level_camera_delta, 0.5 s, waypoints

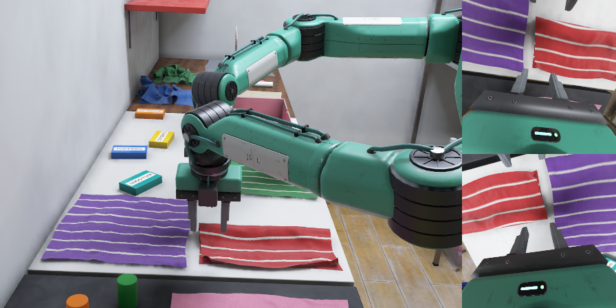R -20 480 969, 0 98 -21, -100 1 2, 44. L -20 483 842, 1 98 21, 100 -1 -2, 44. Base. Camera 570, 2 38 93, 100 -4 0

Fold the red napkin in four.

R499557482496499494500 L502555515504501492500 B500500500
